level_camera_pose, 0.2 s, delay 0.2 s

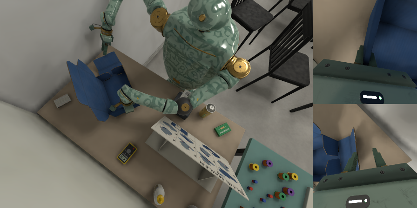R -309 798 683, -30 87 -39, -40 26 88, 45. L -130 843 276, -12 99 -6, -41 1 91, 10. Base. Camera 897, 6 93 35, 100 -7 0
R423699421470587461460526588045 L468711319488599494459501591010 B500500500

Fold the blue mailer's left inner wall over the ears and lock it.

R424698419470587461460526588045 L468713319481598492458499591006
